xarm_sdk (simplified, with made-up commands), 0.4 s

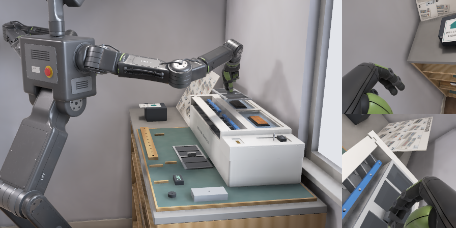R 550 -515 247, 14 -14 -98, 70 71 0, 6, tips 16 34 125, 24 55 126, 8 56 126, -10 43 56, -22 42 51. L 410 249 249, 1 1 -100, -100 1 -1, 47, tips 15 -16 125, 24 -78 126, 6 -78 126, -10 -40 66, -21 -39 59. Base. Camera -1101 -1438 639, 77 58 -26, 61 -80 1
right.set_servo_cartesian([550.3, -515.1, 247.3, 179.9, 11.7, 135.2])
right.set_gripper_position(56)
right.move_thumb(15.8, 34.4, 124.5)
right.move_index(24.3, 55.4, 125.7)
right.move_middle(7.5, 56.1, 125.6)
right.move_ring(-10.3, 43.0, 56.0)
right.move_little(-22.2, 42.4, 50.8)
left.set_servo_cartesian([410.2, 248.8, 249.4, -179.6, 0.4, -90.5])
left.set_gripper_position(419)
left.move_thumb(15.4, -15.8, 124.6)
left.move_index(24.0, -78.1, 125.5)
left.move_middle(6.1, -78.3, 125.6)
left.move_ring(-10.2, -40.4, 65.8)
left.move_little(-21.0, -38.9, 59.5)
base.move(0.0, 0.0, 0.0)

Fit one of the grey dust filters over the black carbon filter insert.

right.set_servo_cartesian([611.8, -518.4, 211.1, 180.1, 12.4, 135.2])
right.set_gripper_position(0)
right.move_thumb(19.9, 57.6, 115.5)
right.move_index(21.0, 41.9, 119.9)
right.move_middle(6.1, 46.5, 121.1)
right.move_ring(-10.6, 42.5, 55.8)
right.move_little(-21.8, 42.4, 50.7)
left.set_servo_cartesian([410.1, 249.3, 249.0, -179.6, 0.3, -90.5])
left.set_gripper_position(418)
left.move_thumb(15.3, -15.4, 124.5)
left.move_index(24.0, -78.6, 125.5)
left.move_middle(6.0, -79.0, 125.7)
left.move_ring(-10.3, -40.5, 65.7)
left.move_little(-20.6, -38.9, 59.4)
base.move(-0.1, 0.0, 0.0)
